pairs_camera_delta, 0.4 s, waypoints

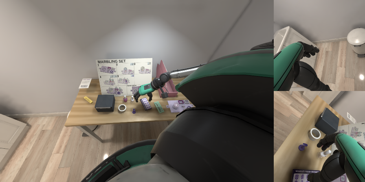R 44 61 620, -2 63 77, -100 -1 -2, 71, tips 15 4 125, 24 89 125, 6 89 125, -10 40 66, -21 39 59. L -615 233 222, -3 64 77, 63 61 -48, 96, tips 15 12 123, 21 -106 124, 4 -106 125, -13 -107 122, -28 -104 102. Base. Head -39 49. Camera 639, 3 -64 -77

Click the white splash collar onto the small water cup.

R: position x=-154 y=+49 z=+35 rotation rx=+0.0 ry=+7.8 rz=+9.3 grip=+1 thumb thumb_x=+0 thumb_y=+1 thumb_z=+0 index index_x=+0 index_y=+0 index_z=+0 middle middle_x=+0 middle_y=+0 middle_z=+0 ring ring_x=+0 ring_y=+0 ring_z=+0 little little_x=+0 little_y=+0 little_z=+0 | L: position x=+0 y=+0 z=+0 | base forward=+0 left=+0 turn_left=+0.0
